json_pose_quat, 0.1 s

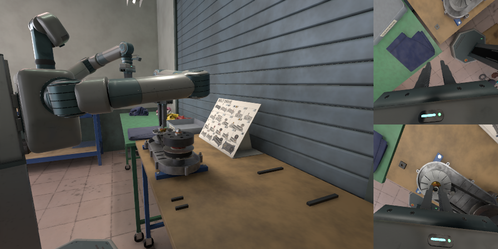R 541 -91 965, 0 0 -100, 2 -100 0, 18. L 519 229 1141, 0 0 -100, -80 -60 0, 31. Base. Camera -72 -932 1188, 67 71 -21, 72 -69 -1
{"right": {"position": [0.541, -0.091, 0.965], "rotation": [0.001, -1.000, -0.010, 0.001], "gripper": 0.018}, "left": {"position": [0.519, 0.229, 1.141], "rotation": [0.001, 0.894, -0.448, 0.000], "gripper": 0.031}, "base": [0.000, 0.000, 0.000]}

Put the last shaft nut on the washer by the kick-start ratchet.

{"right": {"position": [0.542, -0.091, 0.963], "rotation": [0.002, -1.000, -0.010, -0.001], "gripper": 0.000}, "left": {"position": [0.519, 0.229, 1.142]}}
